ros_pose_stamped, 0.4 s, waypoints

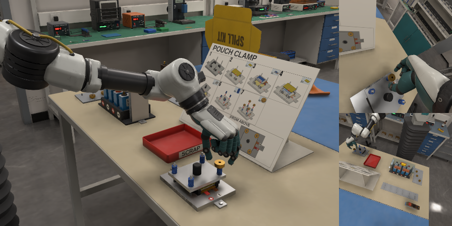R 276 -804 87, 0 0 -100, 12 -99 0, 24, tips 15 20 125, 15 74 126, 6 44 74, -10 40 66, -21 39 59. Base. Camera -400 -1070 514, 79 47 -40, 51 -86 -1
pose: {position: {x: 0.2762, y: -0.8040, z: 0.0871}, orientation: {x: 0.998, y: 0.058, z: 0.001, w: 0.001}}
gripper: {position: 0.0242}
thumb: {thumb_x: 0.0146, thumb_y: 0.0198, thumb_z: 0.1247}
index: {index_x: 0.0151, index_y: 0.0740, index_z: 0.1259}
middle: {middle_x: 0.0064, middle_y: 0.0439, middle_z: 0.0740}
ring: {ring_x: -0.0097, ring_y: 0.0401, ring_z: 0.0659}
little: {little_x: -0.0212, little_y: 0.0392, little_z: 0.0592}
base: {forward: 0.0000, left: 0.0000, turn_left: 0.000}

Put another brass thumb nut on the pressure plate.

pose: {position: {x: 0.3032, y: -0.7305, z: 0.1139}, orientation: {x: 1.000, y: 0.007, z: 0.001, w: 0.000}}
gripper: {position: 0.0245}
thumb: {thumb_x: 0.0146, thumb_y: 0.0202, thumb_z: 0.1247}
index: {index_x: 0.0147, index_y: 0.0735, index_z: 0.1260}
middle: {middle_x: 0.0064, middle_y: 0.0439, middle_z: 0.0741}
ring: {ring_x: -0.0098, ring_y: 0.0403, ring_z: 0.0655}
little: {little_x: -0.0209, little_y: 0.0391, little_z: 0.0593}
